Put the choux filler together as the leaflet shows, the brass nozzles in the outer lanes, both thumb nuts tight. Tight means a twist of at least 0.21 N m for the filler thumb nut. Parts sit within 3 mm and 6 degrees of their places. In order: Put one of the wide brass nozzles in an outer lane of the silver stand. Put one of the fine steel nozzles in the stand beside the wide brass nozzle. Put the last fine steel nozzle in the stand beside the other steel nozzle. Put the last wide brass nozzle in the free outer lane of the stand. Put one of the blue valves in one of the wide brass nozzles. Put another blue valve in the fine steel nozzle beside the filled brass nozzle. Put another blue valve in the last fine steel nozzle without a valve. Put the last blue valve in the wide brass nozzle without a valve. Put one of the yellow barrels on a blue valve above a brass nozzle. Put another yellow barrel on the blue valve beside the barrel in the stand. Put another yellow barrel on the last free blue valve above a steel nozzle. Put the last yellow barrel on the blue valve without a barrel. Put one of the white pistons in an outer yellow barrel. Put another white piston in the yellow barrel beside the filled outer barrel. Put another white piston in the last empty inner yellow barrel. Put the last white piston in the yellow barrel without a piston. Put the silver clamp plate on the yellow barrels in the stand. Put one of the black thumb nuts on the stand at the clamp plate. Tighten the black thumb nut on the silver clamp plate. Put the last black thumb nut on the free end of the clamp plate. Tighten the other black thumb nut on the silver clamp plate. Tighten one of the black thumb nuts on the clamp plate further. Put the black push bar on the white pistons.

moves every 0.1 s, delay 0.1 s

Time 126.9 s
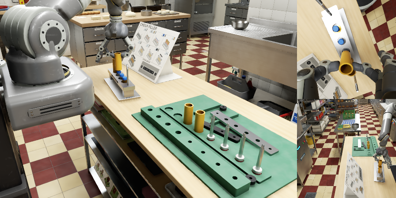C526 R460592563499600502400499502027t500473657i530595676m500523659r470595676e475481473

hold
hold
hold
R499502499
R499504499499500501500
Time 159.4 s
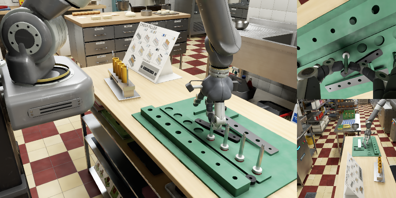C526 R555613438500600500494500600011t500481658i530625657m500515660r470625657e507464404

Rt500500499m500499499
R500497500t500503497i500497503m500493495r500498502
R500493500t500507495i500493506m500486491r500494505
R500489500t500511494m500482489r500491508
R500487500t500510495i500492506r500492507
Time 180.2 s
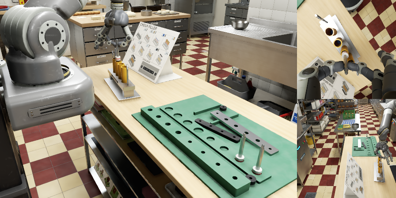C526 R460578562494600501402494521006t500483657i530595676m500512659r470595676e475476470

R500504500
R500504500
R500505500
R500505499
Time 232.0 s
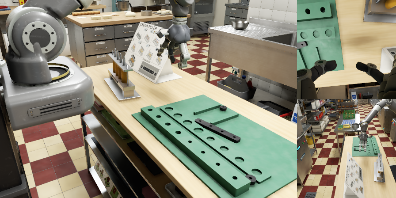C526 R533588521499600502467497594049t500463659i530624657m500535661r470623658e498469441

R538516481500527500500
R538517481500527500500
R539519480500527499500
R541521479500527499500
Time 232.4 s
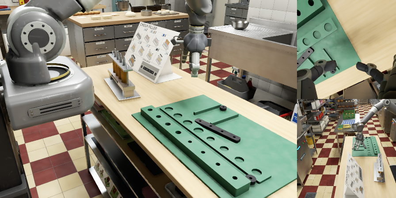C526 R550596512500600502510498599049t500463659i530624657m500535661r470623658e504474440

R543523478500527500500
R545525477501526500500
R543528476501524499500
R539530478500521499500
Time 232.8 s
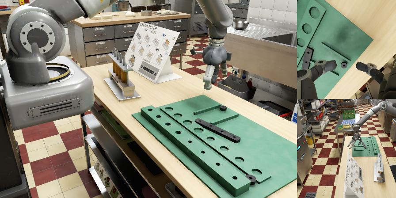C526 R570607502500600502550498587049t500463659i530625657m500535661r470623658e511484439

R529531484500515499500
R519529490500510499500
R509522494500505499500
R502515498
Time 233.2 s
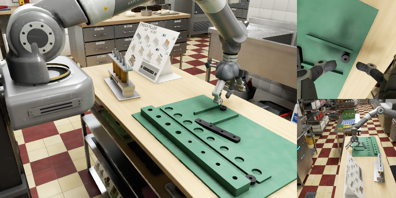C526 R581620496501600502567498574049t500463659i530624657m500535661r470623658e517497439

R499508500
hold
hold
hold
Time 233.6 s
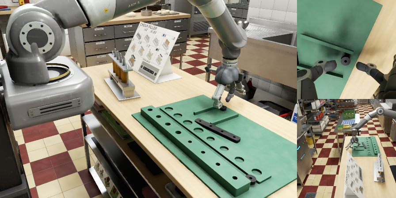C526 R581623496501600502567498574049t500463659i530624657m500535661r470623658e518499440

R501503500t500503499m500497499
R501507499i500499501m500495499r500501499
R500511499i500500499m500497499
R500513500t500503499i500498502m500495498r500500499
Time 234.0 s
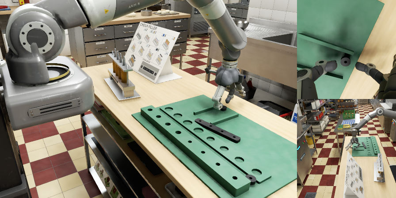C526 R581625495502600502567498574044t500465658i530624657m500532660r470623659e518500440

R500512500t500501500i500501499m500501500r500502498
R500508500t500503499i500499501m500496499r500502498
R500503500t500500501i500501499m500502501
Rr500505496
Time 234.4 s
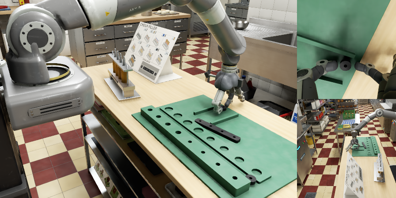C526 R581629495501600502567498574040t500467657i530623658m500530659r470621661e519504441

hold
Rt500499500
Rt500505500m500496500r500501499
Rt500506500m500495500
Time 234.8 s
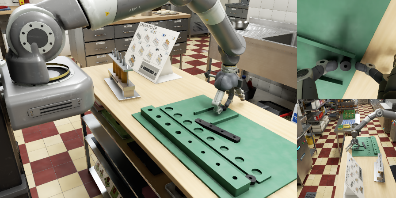C526 R581629495502600502567498574043t500466658i530625657m500532660r470625657e519504441

Rm500495500
Rt500504500m500495500
Rt500503500m500495500
Rm500495500
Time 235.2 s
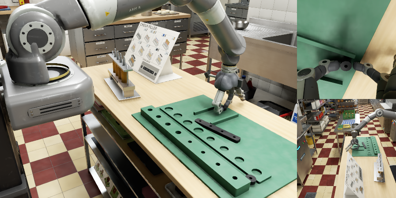C526 R581629495502600502567498574031t500472658i530625657m500526660r470625657e519504441

Rt500503499m500495500
Rt500499499m500499500
Rt500501498i500498502m500496498r500497502
Rt500504497i500493506m500492495r500494505
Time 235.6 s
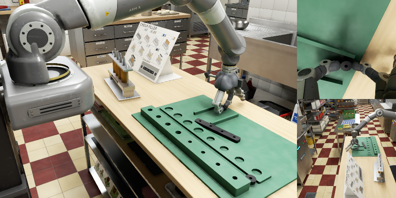C526 R581629495502600502567498574027t500473658i530625657m500523661r470625657e519504441

Rt500506497m500489494r500493506
R500497499i500492506m500490496r500492506
R500494499t500507498i500492506m500490497r500492506
R500491500i500492506r500492506
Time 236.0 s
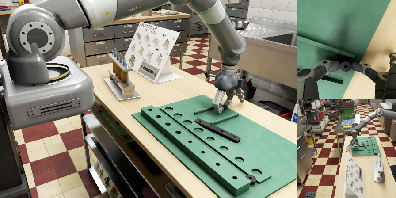C526 R581629495502600502567498574024t500473657i530617664m500520659r470616664e519503441

R500489500t500508498i500492505m500490496r500492505
R500490500500501500500i500492505m500489495r500492505
R500493500i500492505r500492505
R500497500500500500500i500492505r500492505
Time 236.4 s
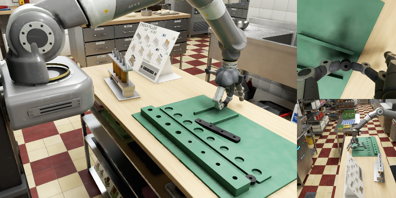C526 R581624495502600502568497573024t500474658i530607670m500521660r470607670e518500440

R500499500i500492504r500492504
hold
hold
R498494501i500496502r500496501
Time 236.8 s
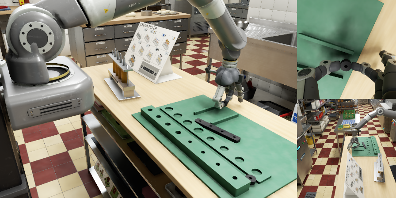C526 R581624495502600502568497574024t500474658i530598675m500521660r470598675e518500440

R496488502
R490481506500499500500
R481478512500498500500
R471475519500498500500e487475503
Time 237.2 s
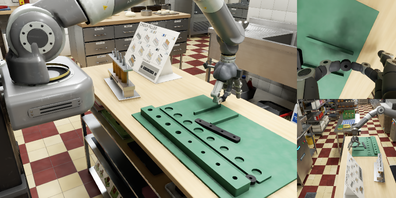C526 R578618497502600502567497574024t500474658i530595677m500521660r470594676e516495440

R462475524500497500500
R458476528500496500500
R455477531500496501500
R453479531499496501500
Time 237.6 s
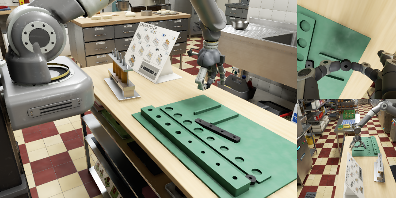C526 R561607509502600503563496578023t500474658i530595677m500521660r470594676e509483443

R453480531499495500500
R454480531500495500500
R454480532500495501500
R454480532500495501500
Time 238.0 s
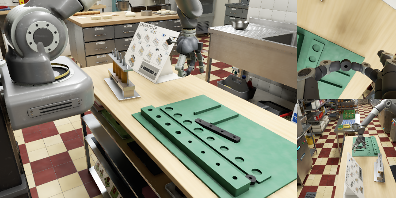C526 R540598523502600503557496582023t500474658i530594677m500521660r470594676e498475449

R453481532500495501500
R453481532500494500500
R453482532499494500500
R454482533499494501500e482499514
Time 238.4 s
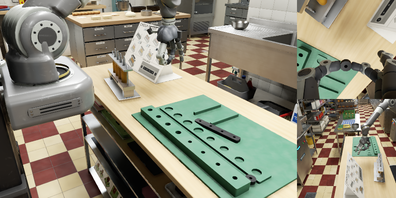C526 R519589537502600503550497587023t500474658i530594677m500521660r470594676e488470455

R454483533500495501500e483500514
R454484533500495500500e480501516
R453484533500494500500e479503517
R452485534500494500500e479506518
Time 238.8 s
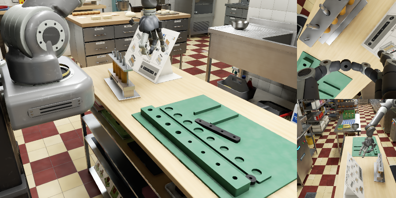C526 R498582552501600502543497590023t500474658i530594677m500521660r470594676e480470462

R453486534500495500500
R453488534500495500500
R453490534501495500500
R452494534501495500500
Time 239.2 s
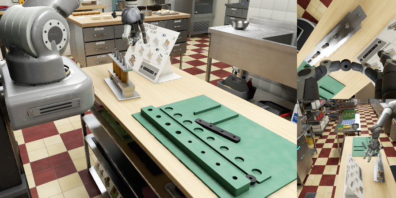C526 R477576567501600502535498594023t500474658i530594677m500521660r470594676e469474471

R453497534500496500500
R457504531500497500500
R464511527501497500500
R476516518
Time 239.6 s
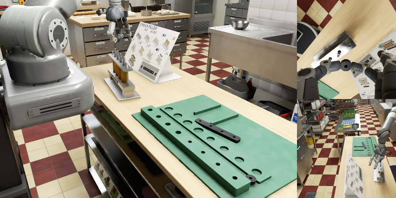C526 R456576582501600502529498596023t500474658i530594677m500521660r470594676e458484483

R486518511501499500500
R494516505
R498513501
hold
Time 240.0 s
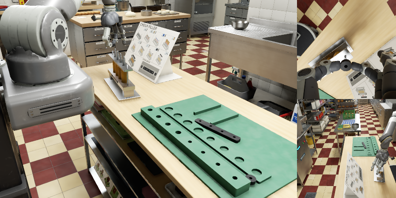C526 R451583586501600502528497596023t500474658i530594677m500521660r470594676e452493488

R501501500
hold
hold
hold
R500502499
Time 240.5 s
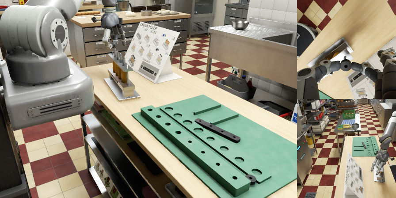C526 R451584586501600503528497596023t500474658i530594677m500521660r470594676e453493488

R499504500
R499505500
R500505500
R500505499
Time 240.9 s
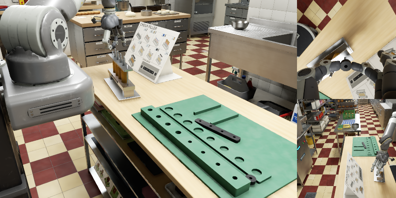C526 R451586586501600503528497596023t500474658i530594677m500521660r470594676e453494488

R500505499
R500505500
R500505500
R500505500
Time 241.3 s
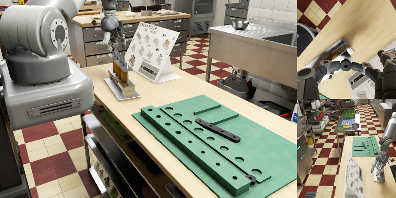C526 R451589586501600503528497596023t500474658i530594677m500521660r470594676e453495489

R500505500
R500505500
R500505500
R500505500
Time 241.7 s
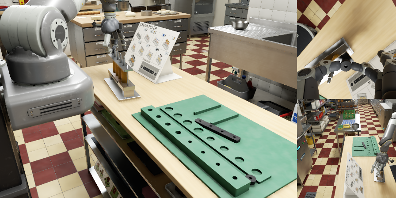C526 R451591586501600503528497596023t500474658i530594677m500521660r470594676e453496489

R500505500
hold
hold
R500500500500521500500
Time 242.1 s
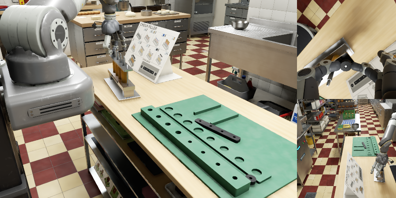C526 R451592586501600503528497596023t500474658i530594677m500521659r470594676e453497489

R500500500500543500500
R500500500500549500500
R500500500500549500500e494502502
R500500500500550500500
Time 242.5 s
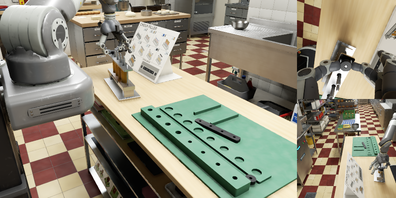C526 R451592586502600502578497562023t500474658i530594677m500521659r470594676e450497490

R500500500500549500500
R500500500500549500500
R500500500500550500500
R499500500500549499500
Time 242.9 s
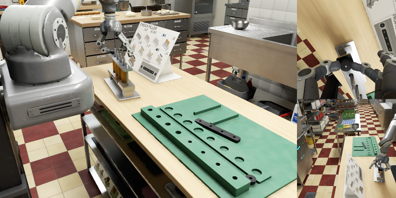C526 R451592586502600500599498489023t500474658i530594677m500521659r470594676e448498491

R499500500500532499500
R499500500500511500500
hold
hold
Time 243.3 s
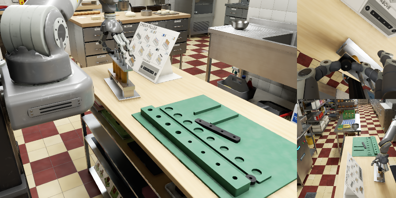C526 R451592586502600499588497452023t500475658i530594677m500521660r470594676e445498491

Rt500503499m500493497
R500500500500497500500t500501500m500499500
R500500500500481500500t500499500m500501500
R500500500500463500500t500497500m500502500
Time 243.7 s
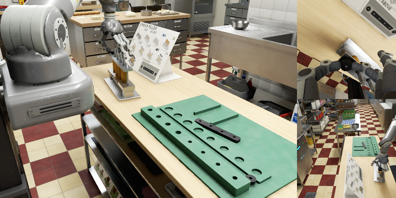C526 R451592586502600499591497458025t500474658i530594677m500522660r470594676e445498491

R500500500500455500500t500496500m500503500
R500500501500454500500
R500500501500454500500i500504498m500502500r500504498
R500500500500454500500i500515492r500513493e511500498
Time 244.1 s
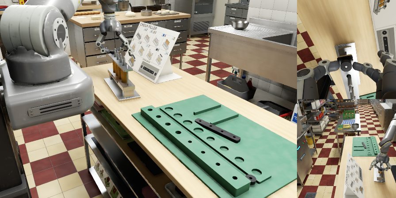C526 R451592586503600501597497525031t500471658i530595677m500525660r470594676e447497490

R500499499500454500500i500517491r500517491
R500499500500454500500i500516490r500521488
R500500500499455500500i500514490r500514491
R500501500499458500500t500501500i500512491r500511492
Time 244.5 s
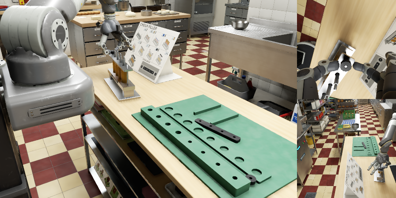C526 R451592586502600502556497583033t500470658i530612667m500526660r470615665e452497489

R501500500500474500500i500510492r500508494
hold
hold
hold
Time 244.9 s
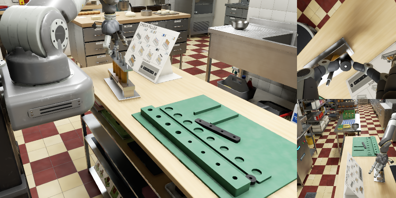C526 R451592586501600503527497596033t500471658i530624658m500526660r470624658e453497489

R499499500t500504500i500501499m500495500r500502498
R499499499500501501500t500501500r500502498
Rm500495500
R500500500500505500500t500503498i500498502m500496497r500501499
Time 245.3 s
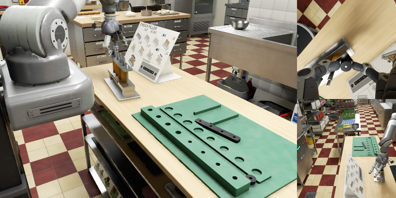C526 R451592586500600503528497596028t500472658i530624657m500523660r470622659e453497489

R500500500500522500500t500508496i500494505m500488493r500498502
R500499499500540500500t500512494i500493506m500484490r500494505
R500499499500548500500i500493506m500483491r500492507
R500498499500549500500i500492506m500484492r500491506
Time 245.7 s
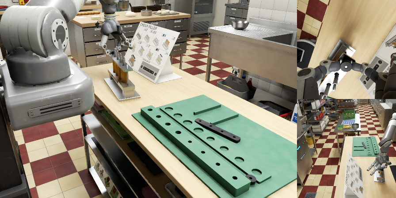C526 R451593586501600502566498575024t500474657i530619662m500521659r470618663e452497489

R500498499500549500500t500511496i500492506m500482492r500493505
R500498499500550500500i500492506m500483492r500493505e495502502
R500498498500550500500t500510496i500492505m500484493r500492505
R500499498500550500500t500509496m500485493r500495503
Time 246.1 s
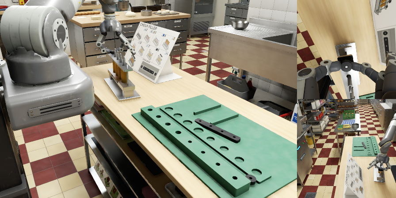C526 R451593586502600500600498508023t500475657i530611668m500522659r470609670e448498490

R500499498500548500500t500507497i500497502m500487494r500499500
R499499499500531500500i500496502m500488495r500498501
R499499499500510500500t500506497i500496502r500496502
Ri500497501r500495503
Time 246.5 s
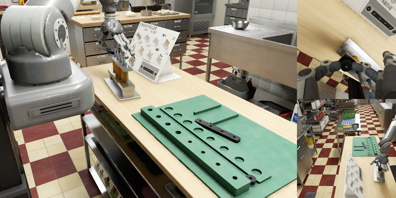C526 R451593586502600499588498452024t500475657i530604672m500522660r470604672e446499491

Ri500497501m500489495
Rt500505498i500497501m500491496r500498501
R499499499500500500500t500502499i500499501m500496499r500500499
R499499499500498500500t500499500i500502499m500501500r500502499
R499499499500480500500t500498500i500502499m500502500
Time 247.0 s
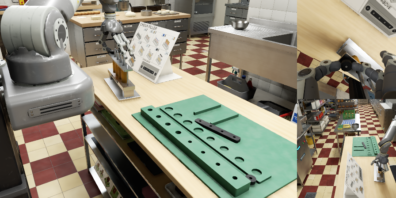C526 R451592586502600499588498452025t500474658i530600674m500523660r470600674e446499491

R499500499500459500500t500497500m500503500
R500500500500450500500t500497500
R500500500500449500500
R500500500500450500500m500501499
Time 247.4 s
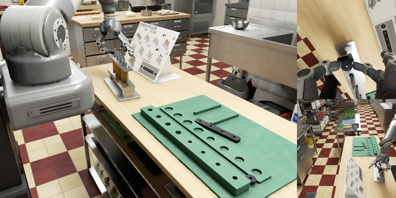C526 R451592586502600500599498512031t500472657i530602673m500526660r470602673e447498491

R500500500500450500500i500510494r500510494
R501499500500451500500i500515490m500501500r500513492
R500499500500452501500i500516489r500512492e513500498
R500500500500453501500i500513490
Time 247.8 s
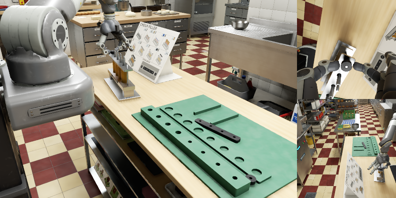C526 R450592586502600502563497578033t500471657i530612667m500527660r470612667e450497490

R501501500500467500500i500509493r500505496
R500500500500487500500i500506495r500505496
Rr500505496
Rr500505496
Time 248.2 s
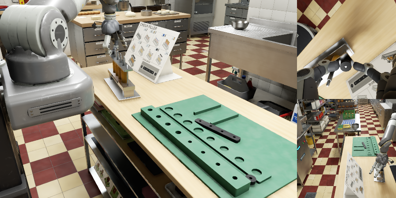C526 R450592586500600502527498596033t500471658i530623658m500527660r470617663e454497489

Rt500502500i500501499m500498500r500506494
R500500499t500505500m500495500
R500500499500501500500m500495500
Rt500499500m500498500
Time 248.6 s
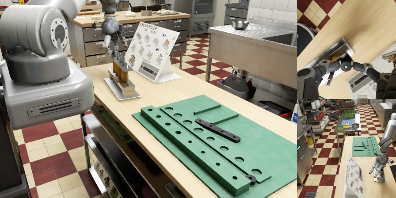C526 R450592586500600502528498596028t500473658i530624657m500524660r470620661e454497489

R501500500500501500500t500503498i500497502m500493496r500503497
R501500500500516500500t500509495i500494505m500484491r500501500
R501500499500536500500t500514493i500492506m500478487r500496503
R500499499500547499500t500512494i500492506m500481490r500494505
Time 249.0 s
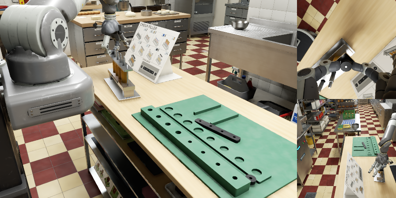C526 R451593586501600502546498589024t500474657i530621660m500522659r470619662e453497489

R500498499500549499500t500513495i500492506m500480491r500492506
R500498499501549500500t500512496i500492505m500482492r500492506
R500498499501549500500t500511496i500492505r500493505
R500499499500549500500t500509496i500492505m500484493
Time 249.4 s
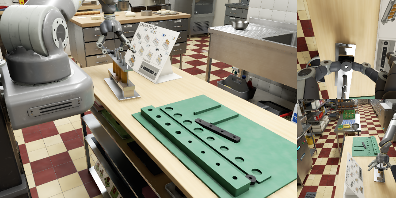C526 R451593586502600501595497532023t500476657i530611667m500522659r470610669e449497490

R500499499500550500500t500508496i500493504m500486493r500499501
R500499498500551500500t500507497i500494504m500487494
R500499498500537500500t500506498i500494504m500488495
R500499499500515500500i500494503m500489495
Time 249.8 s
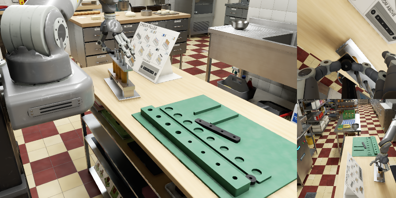C526 R451593586502600499591497458024t500475657i530603672m500522660r470607671e445498491

R500499499501503500500t500506497i500493504
Ri500494503m500490495e503497499
hold
hold
